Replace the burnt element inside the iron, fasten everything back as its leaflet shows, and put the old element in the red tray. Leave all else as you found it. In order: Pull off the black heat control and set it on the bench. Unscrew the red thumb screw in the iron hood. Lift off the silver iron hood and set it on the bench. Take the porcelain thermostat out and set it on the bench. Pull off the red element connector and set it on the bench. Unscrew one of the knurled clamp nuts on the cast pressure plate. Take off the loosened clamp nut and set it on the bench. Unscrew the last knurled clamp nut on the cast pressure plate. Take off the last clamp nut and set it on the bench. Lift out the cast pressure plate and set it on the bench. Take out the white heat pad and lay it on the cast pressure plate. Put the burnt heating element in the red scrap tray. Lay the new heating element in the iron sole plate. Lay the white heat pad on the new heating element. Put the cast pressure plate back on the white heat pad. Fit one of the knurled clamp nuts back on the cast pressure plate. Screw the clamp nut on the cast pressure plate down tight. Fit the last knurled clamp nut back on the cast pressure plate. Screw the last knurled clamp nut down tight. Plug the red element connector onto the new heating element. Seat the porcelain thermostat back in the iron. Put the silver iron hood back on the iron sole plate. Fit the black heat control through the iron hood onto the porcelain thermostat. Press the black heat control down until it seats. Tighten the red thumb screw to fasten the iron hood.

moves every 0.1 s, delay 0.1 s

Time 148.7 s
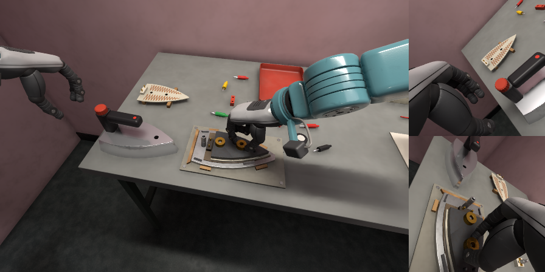C550 R524587321501600500415501553008t515531624i516564625m507544563e607506292 L431565329500600500476500403038t515480625i524427626m507426626e377537255

R501500501500473500500e512526503
R500500501500473500500t501511497i501486496m500501500e512536506 Le500501500
R500500501500470500500t501507498i501490497e506539509
R500500501500461500500t500509498i501489497e500546513
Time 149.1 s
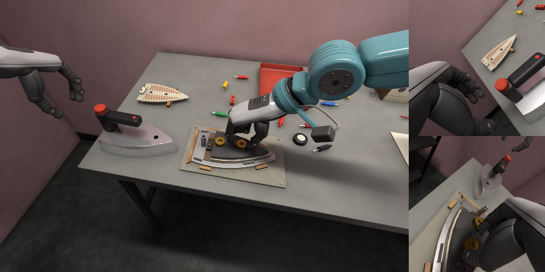C550 R524587321500600500401500515008t516531624i515563625m507545563e611518294 L431565329500600500476500403038t515480625i524427626m507426626e377537255

R501501501500453500500t500511497i502487496
R501501501500448500500t500513497i502486496
R500500500500445500500t501514496i503483495
R500501500500443500500e457508525
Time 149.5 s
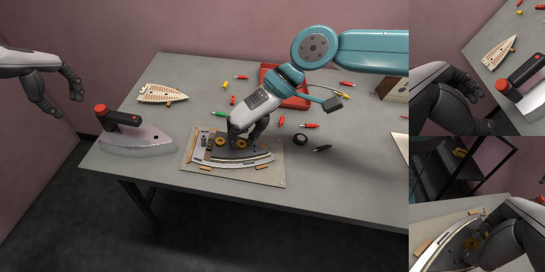C550 R524587321500600500414500449008t516531624i515564625m507545563e602531303 L431565329500600500476500403038t515480625i524427626m507426626e377537255

R500501501500443500500
R500501500501443499500t501514496e451499519
R500501500501447499500e455494514
R500500500501466499500
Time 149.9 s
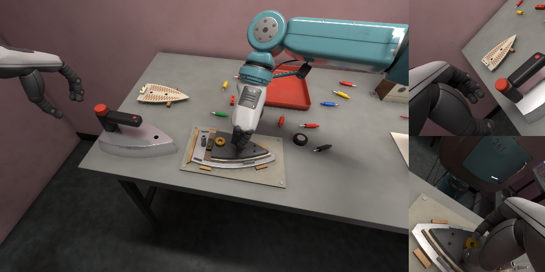C550 R524587321499600500479499402008t516531624i516563625m507545563e583531310 L431565329499600500476500403038t515480625i524427626m507426626e377537255

R500501501500487499500
hold
Rt500510497i501489497
Rt500511497i501488496
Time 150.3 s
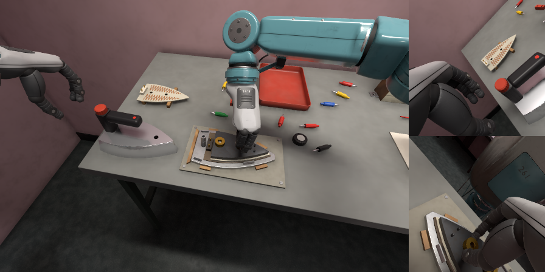C550 R524587322500600499499499400009t515530624i515563626m507545563e580531311 L431565329500600500476500403038t515480625i524427626m507426626e377537255

Rt500506498i501494498
Rt501500500i501500500
R500499500501501500500t500499500i500501500
R500497500501503500500t500498500i500501500
R500497500500516500500t500498500i500501500
R500498500500536500500t500497500i500502500e528498492
